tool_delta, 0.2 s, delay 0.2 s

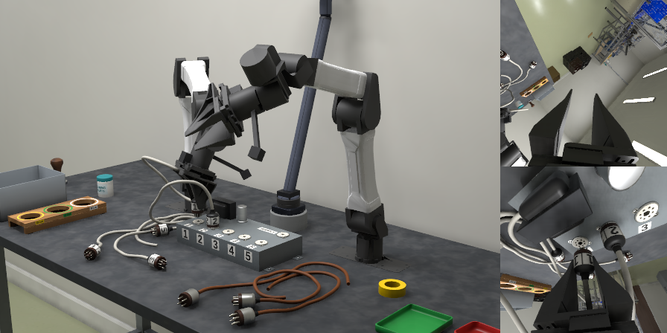R -141 591 1891, -39 90 -20, 44 -1 -90, 31. L -113 329 1474, -92 38 11, -38 -79 -48, 39. Camera 692, 0 25 97, 100 2 0

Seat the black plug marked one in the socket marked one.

R503499506500501500490 L500500500
